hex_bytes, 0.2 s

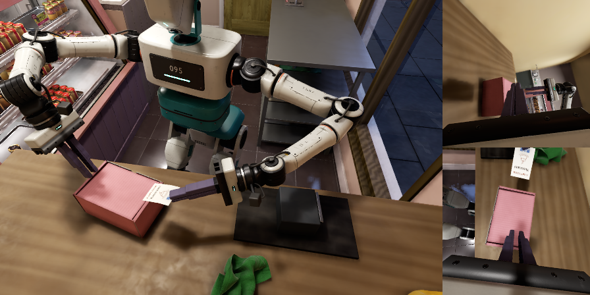R -366 594 464, 33 93 -17, -37 -4 -93, 12. L -112 581 376, -97 20 -16, -21 -97 8, 0. Base. Camera 767, 1 73 69, 100 -1 0

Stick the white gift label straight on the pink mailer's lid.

800800800800800800E7B70F830A3380F7D680FFFF800800800
